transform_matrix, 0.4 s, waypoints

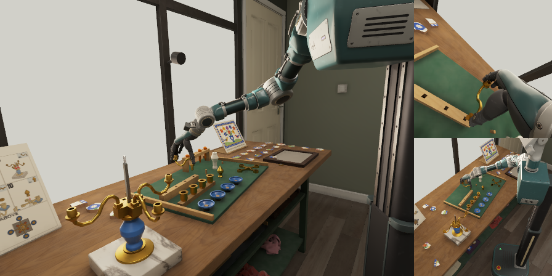R 545 -383 119, 5 -3 -100, 95 -32 5, 96, tips 14 -9 124, 22 103 125, 4 105 125, -12 97 121, -28 97 106. Base. Camera 248 553 399, 19 -96 -19, -98 -18 -4
matrix: 0.322 0.946 0.047 0.545 0.947 -0.320 -0.030 -0.383 -0.013 0.054 -0.998 0.119; gripper: 0.096; thumb: 0.014 -0.009 0.124; index: 0.022 0.103 0.125; middle: 0.004 0.105 0.125; ring: -0.012 0.097 0.121; little: -0.028 0.097 0.106
base: 0.000 0.000 0.000

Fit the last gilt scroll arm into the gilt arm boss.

matrix: 0.392 0.919 0.033 0.561 0.920 -0.391 -0.037 -0.228 -0.021 0.045 -0.999 0.177; gripper: 0.083; thumb: 0.015 0.009 0.127; index: 0.019 0.093 0.127; middle: 0.004 0.097 0.126; little: -0.028 0.097 0.107
base: 0.000 0.000 0.001
